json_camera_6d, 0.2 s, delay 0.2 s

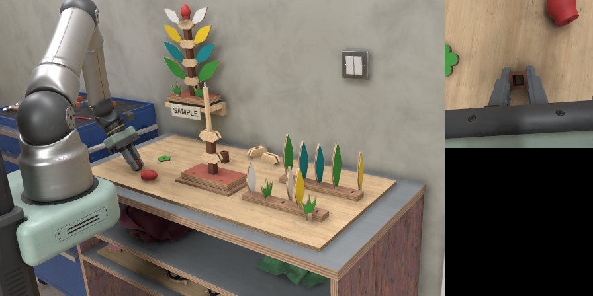R -274 55 1600, 51 86 7, -44 34 -83, 19. Base. Camera 593, -8 -94 -33
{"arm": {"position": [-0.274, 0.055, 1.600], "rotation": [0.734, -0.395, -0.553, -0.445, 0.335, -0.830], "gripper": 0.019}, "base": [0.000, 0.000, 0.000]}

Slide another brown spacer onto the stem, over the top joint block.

{"arm": {"position": [-0.266, 0.012, 1.578], "rotation": [0.731, -0.393, -0.559, -0.452, 0.335, -0.827], "gripper": 0.000}, "base": [0.000, 0.000, 0.000]}
